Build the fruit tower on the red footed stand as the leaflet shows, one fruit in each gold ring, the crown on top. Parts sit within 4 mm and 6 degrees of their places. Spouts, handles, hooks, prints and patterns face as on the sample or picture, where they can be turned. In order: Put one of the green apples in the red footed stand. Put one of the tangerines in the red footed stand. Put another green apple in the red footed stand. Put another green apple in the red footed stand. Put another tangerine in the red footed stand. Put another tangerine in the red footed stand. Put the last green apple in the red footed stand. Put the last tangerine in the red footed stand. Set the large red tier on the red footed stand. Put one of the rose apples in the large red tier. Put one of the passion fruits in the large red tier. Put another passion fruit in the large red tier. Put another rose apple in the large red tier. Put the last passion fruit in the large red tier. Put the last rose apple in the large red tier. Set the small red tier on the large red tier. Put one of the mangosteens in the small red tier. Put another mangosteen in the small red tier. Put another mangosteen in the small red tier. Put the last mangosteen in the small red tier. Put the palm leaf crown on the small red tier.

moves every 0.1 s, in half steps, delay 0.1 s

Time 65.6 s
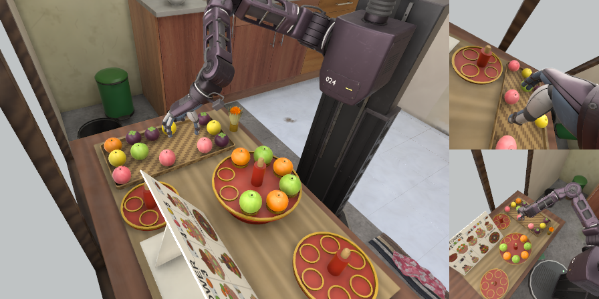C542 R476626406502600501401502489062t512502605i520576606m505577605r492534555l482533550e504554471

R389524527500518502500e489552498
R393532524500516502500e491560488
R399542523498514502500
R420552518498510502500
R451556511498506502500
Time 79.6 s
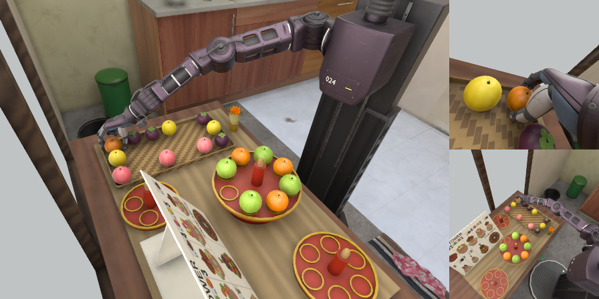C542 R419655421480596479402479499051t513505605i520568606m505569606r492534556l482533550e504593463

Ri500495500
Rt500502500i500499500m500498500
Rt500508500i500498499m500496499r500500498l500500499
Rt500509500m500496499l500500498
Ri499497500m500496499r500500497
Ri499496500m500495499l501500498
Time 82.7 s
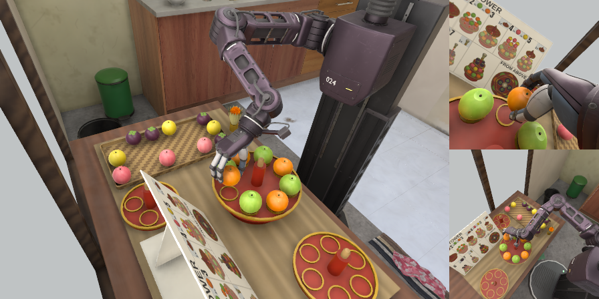C542 R512629366493596471416479450047t513507605i520566605m505567605r492535548l482535544e507567449

R502526502
hold
hold
R502498500
R502500500
R500508500
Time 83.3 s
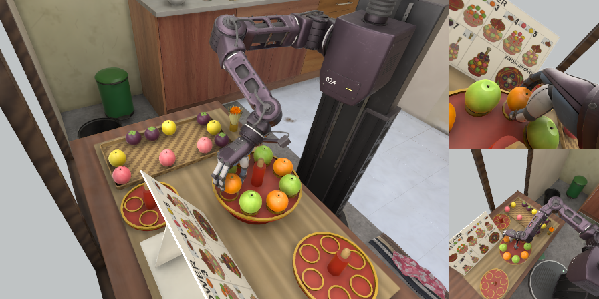C542 R512634366493596471416479450047t513507605i520566605m505567605r492535548l482535544e507572448

R500518500502500500500
R502522500
R502518498
R502512500
hold
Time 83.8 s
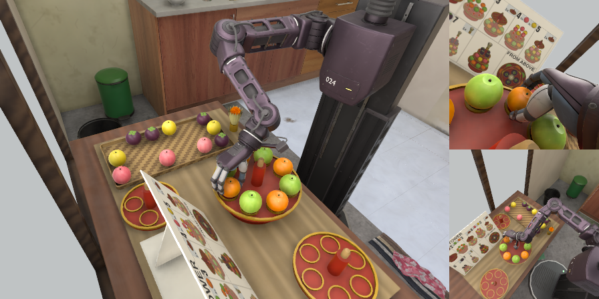C542 R511638366493596472416480450047t513507605i520566605m505567605r492535548l482535544e507574447

hold
hold
R504498499t500504500i500499500m500498500
Rt499500500i500499500m500499500
Rt500498500i500502500m500502500
Rt500496500i500504500m500504500
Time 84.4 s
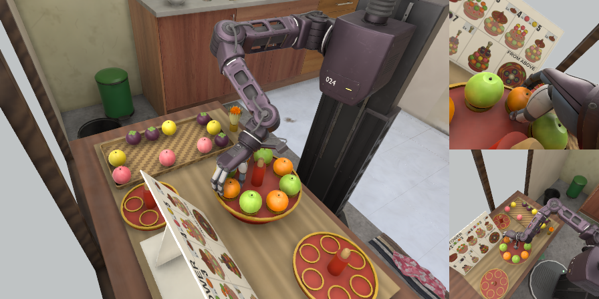C542 R512638366493596472416480450048t513506605i520566606m505567605r492535548l482535544e507575447

Rt500494500i500511500m500510500r500500502l500500501
Ri500509500r500498503l500500502
Rt500499500r500499505l500499503
Rl500500503
R503484503r500500503l501498503e499482504
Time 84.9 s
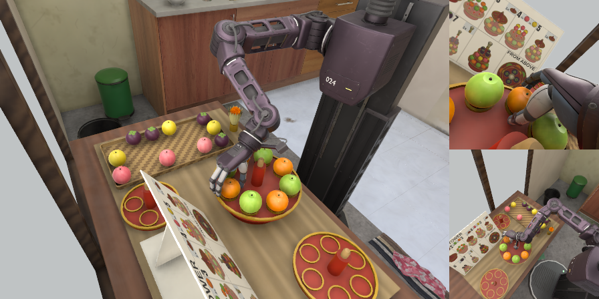C542 R512638366493596472416480450064t513500605i520577606m505577605r492534552l482534546e507575447

R505458511e496466511
R517434511502496500500r500500502l500499502e498452511
R537418502504488499500e503444505
R561426480506478501500l500500501e513446487
R581444457508470500500e525456464
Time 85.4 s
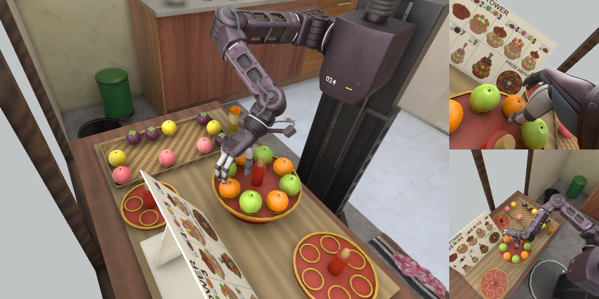C542 R516626367495596473419481445063t513501605i520577606m505577605r492534555l482533549e507567449

R589464441510464500500e533470447
R588478437512462499500e535482445
R585486440512460499500e537486446
R579490443511460502500e538490448
R579494443511460502500e541494448
